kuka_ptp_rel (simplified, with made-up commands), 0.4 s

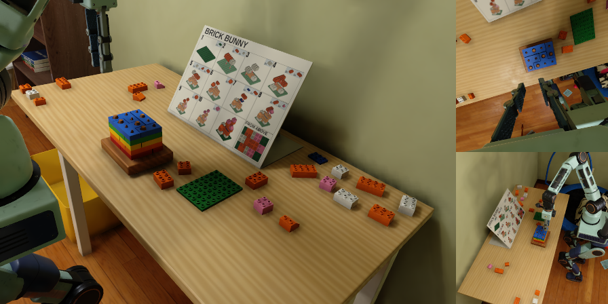R joints 33 37 94 116 -39 72 -102, 331 238 254, -1 1 -100, -3 -100 -1, 37. Torso joints 294. Base. Camera -1 -557 539, 59 61 -53, 75 -66 7

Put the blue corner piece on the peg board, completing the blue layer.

END
